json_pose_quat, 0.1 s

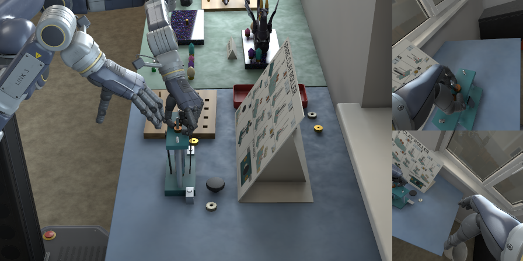R 361 -471 386, 0 0 -100, 100 0 0, 96, tips 15 -12 123, 21 106 124, 4 106 125, -13 107 122, -28 104 102. L 440 -193 158, -17 -18 -97, -72 70 -1, 17, tips 18 -24 106, 17 -68 108, 6 -44 70, -10 -42 61, -22 -39 57. Base. Camera 531 -1569 1100, -3 83 -56, 100 1 -3
{"right": {"position": [0.361, -0.471, 0.386], "rotation": [0.001, -0.707, -0.707, 0.000], "gripper": 0.096, "thumb": [0.015, -0.012, 0.123], "index": [0.021, 0.106, 0.124], "middle": [0.004, 0.106, 0.125], "ring": [-0.013, 0.107, 0.122], "little": [-0.028, 0.104, 0.102]}, "left": {"position": [0.440, -0.193, 0.158], "rotation": [0.115, 0.385, -0.914, 0.053], "gripper": 0.017, "thumb": [0.018, -0.024, 0.106], "index": [0.017, -0.068, 0.108], "middle": [0.006, -0.044, 0.070], "ring": [-0.010, -0.042, 0.061], "little": [-0.022, -0.039, 0.057]}, "base": [0.000, 0.000, 0.000]}

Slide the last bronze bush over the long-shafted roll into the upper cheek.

{"left": {"position": [0.440, -0.193, 0.157], "gripper": 0.018, "thumb": [0.017, -0.023, 0.106], "index": [0.017, -0.069, 0.107], "middle": [0.006, -0.043, 0.073], "ring": [-0.010, -0.042, 0.062], "little": [-0.021, -0.039, 0.059]}}
